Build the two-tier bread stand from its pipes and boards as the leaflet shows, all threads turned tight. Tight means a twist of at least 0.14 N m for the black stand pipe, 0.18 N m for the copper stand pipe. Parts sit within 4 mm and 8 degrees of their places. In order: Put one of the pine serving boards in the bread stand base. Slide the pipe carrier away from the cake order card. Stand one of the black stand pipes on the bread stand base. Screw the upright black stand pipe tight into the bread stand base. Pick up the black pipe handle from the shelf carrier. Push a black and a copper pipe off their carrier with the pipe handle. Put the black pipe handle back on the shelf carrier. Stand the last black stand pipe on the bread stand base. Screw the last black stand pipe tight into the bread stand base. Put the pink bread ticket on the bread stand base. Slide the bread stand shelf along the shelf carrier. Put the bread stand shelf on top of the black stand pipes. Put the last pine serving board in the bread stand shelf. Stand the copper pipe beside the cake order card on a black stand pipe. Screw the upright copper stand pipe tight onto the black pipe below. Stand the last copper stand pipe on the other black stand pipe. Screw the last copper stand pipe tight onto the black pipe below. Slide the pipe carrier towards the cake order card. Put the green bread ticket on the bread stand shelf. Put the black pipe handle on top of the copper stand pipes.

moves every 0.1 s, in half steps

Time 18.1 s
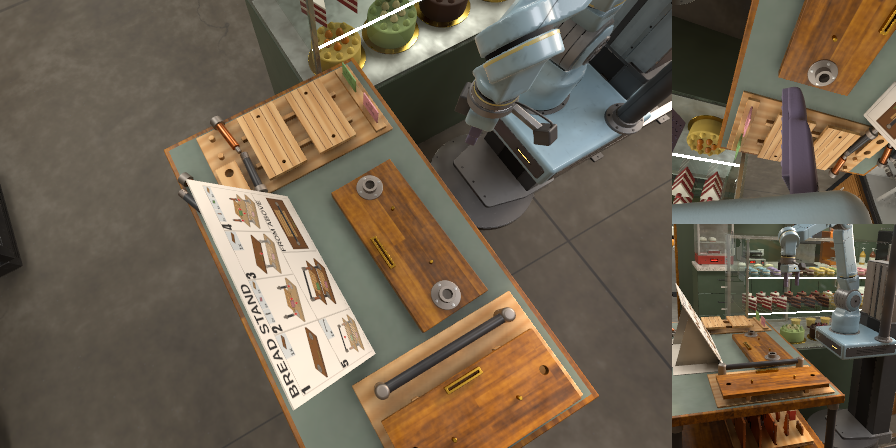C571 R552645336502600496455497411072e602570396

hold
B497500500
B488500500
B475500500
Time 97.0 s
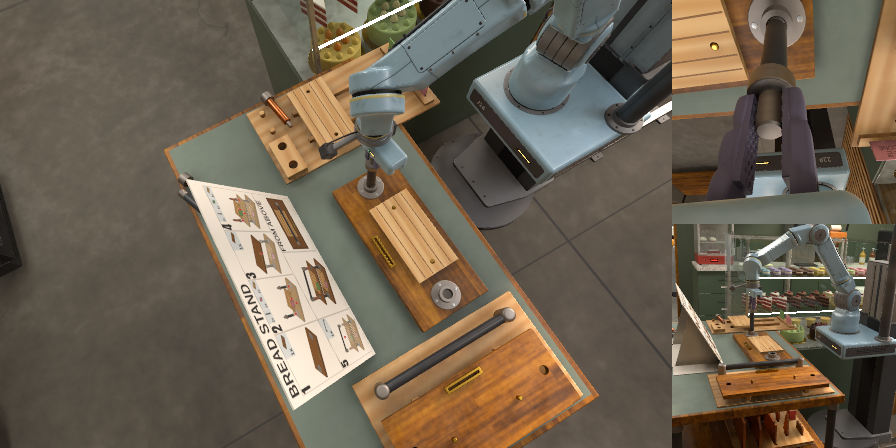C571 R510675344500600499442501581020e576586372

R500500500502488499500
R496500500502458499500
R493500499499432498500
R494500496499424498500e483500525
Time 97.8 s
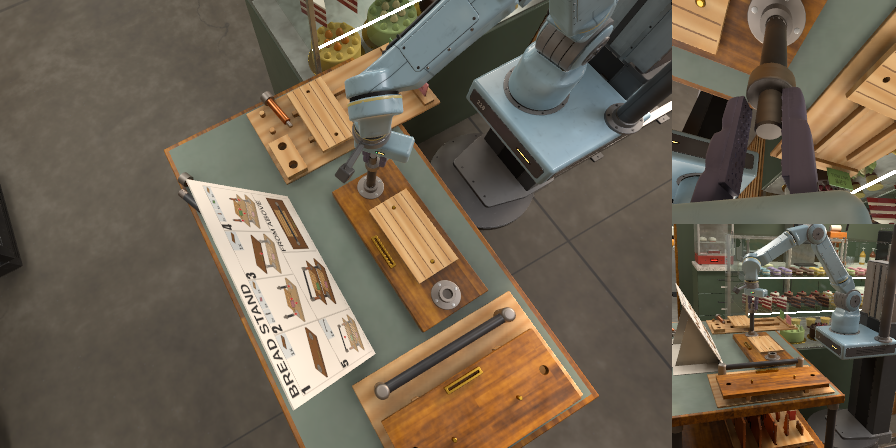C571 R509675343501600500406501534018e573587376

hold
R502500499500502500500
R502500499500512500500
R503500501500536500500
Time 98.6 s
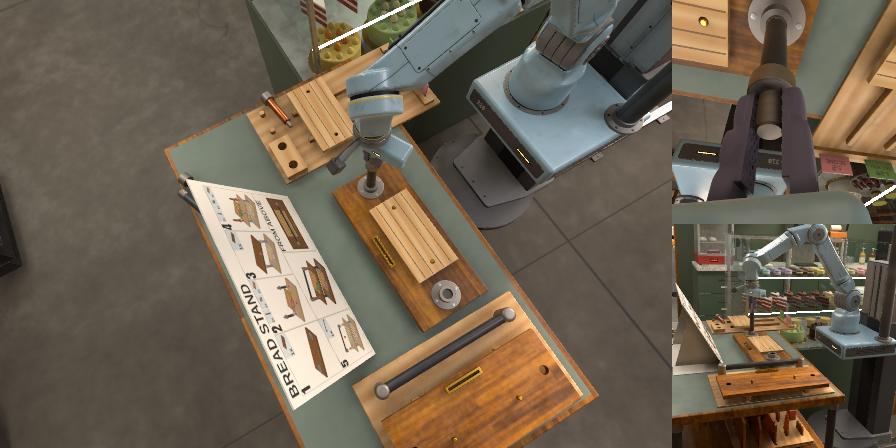C571 R510675343501600500417501556015e574587374

R502500499500502500510
R502500499500498500509
R499500498500474500500
R498500496500454500500
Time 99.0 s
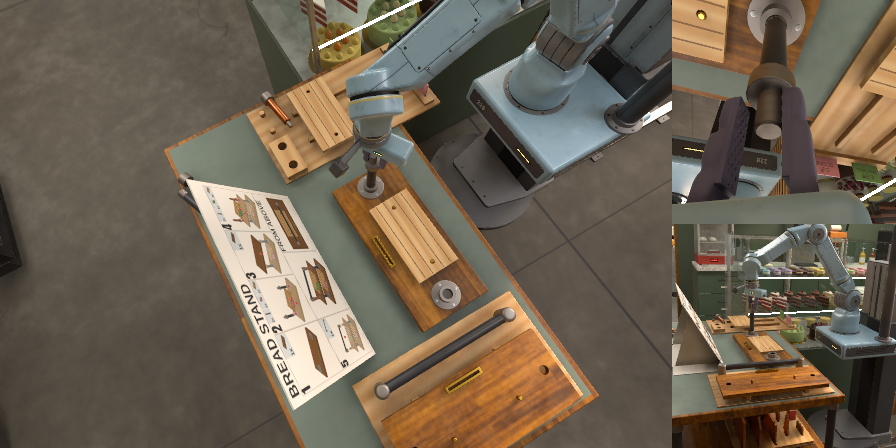C571 R509675343501600500411501545024e574587375

R498498496500466500500
R501498497500488500476
R502500499
hold
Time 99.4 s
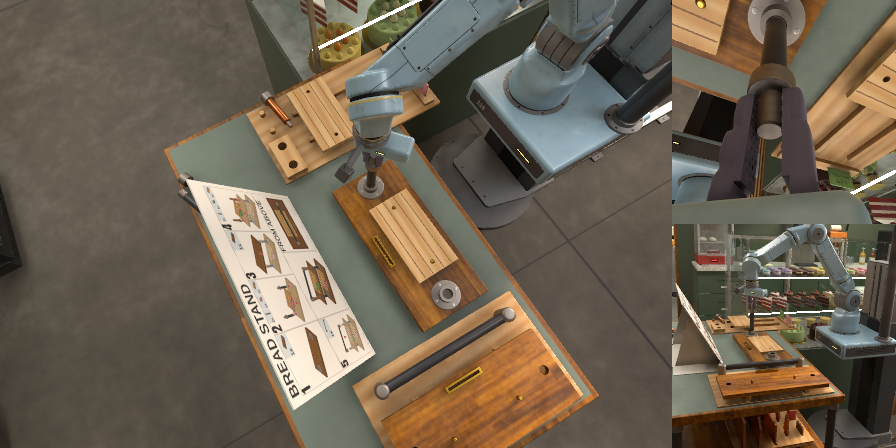C571 R509675343501600500406501535015e573587376

hold
R503500501500504500500
R503500501500526500500
R503500503500548500500
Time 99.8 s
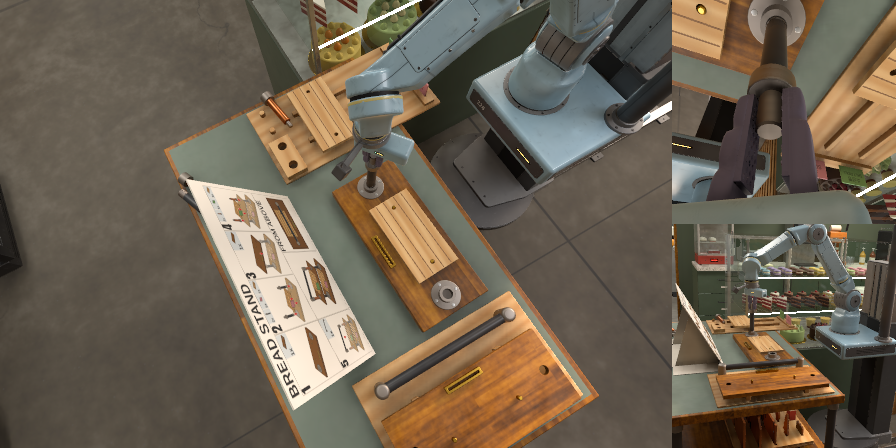C571 R509675343501600500411501546015e574587375

R503500503500538500500
hold
hold
R500500500500500500500
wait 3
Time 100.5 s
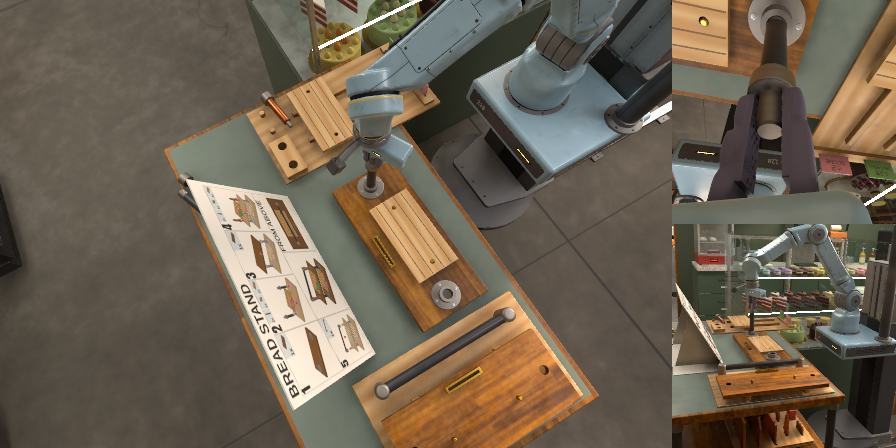C571 R510675343501600500417501556015e574587374

R502500499500502500526
R501500502
R492500506498492501500
R483502510498482501500
